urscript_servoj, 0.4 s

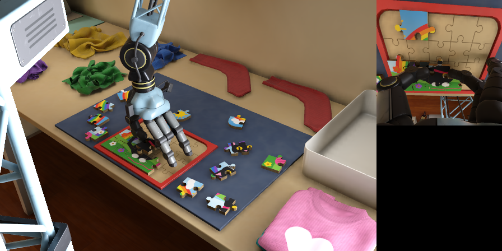R joints 31 78 17 113 62 -21 34, 515 -116 795, -1 -2 -100, -52 -85 2, 41, tips 0 -33 158, 30 113 166, 0 31 160, -30 113 166. Torso joints 809. Camera -423 -435 1520, 81 18 -56, 19 -98 -4
servoj([0.5464, 1.3609, 0.3022, 1.9685, 1.0799, -0.3617, 0.5884])
rq_move(187)
set_thumb([0.000, -0.033, 0.158])
set_index([0.030, 0.113, 0.166])
set_middle([0.000, 0.031, 0.160])
set_ring([-0.030, 0.113, 0.166])
set_torso([0.809])

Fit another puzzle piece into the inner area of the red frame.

servoj([0.5212, 1.3712, 0.2819, 1.9472, 1.1114, -0.3459, 0.5663])
rq_move(212)
set_thumb([0.000, -0.031, 0.157])
set_middle([0.000, 0.028, 0.159])
